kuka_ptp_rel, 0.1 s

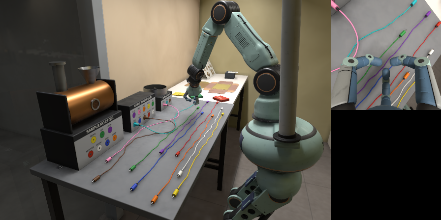R joints 23 29 120 97 -19 42, 420 -286 100, 19 -47 -86, -96 -28 -6, 20, tips 0 -18 133, 16 9 133, -15 9 133. Torso joints 287. Base. Camera 4 1033 534, 40 -85 -34, -91 -42 -1

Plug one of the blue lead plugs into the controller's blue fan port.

PTP_REL {A1 -0.78, A2 1.14, A3 0.02, A4 1.42, A5 -2.58, A6 -2.47}
GRIP(20.2)
